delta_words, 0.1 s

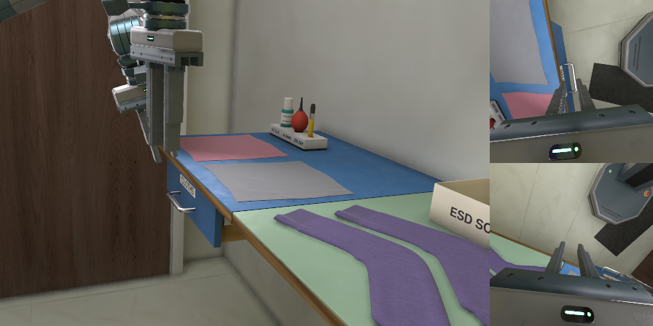R -114 178 740, 0 100 0, -64 0 77, 32. L -159 283 1052, 27 96 12, -88 29 -37, 27. Base. Camera 1139, 1 27 96, 100 -6 0

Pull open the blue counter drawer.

R right 0 L right 5 down 56 away 1 tipaway 1 tipright 3 B500500500
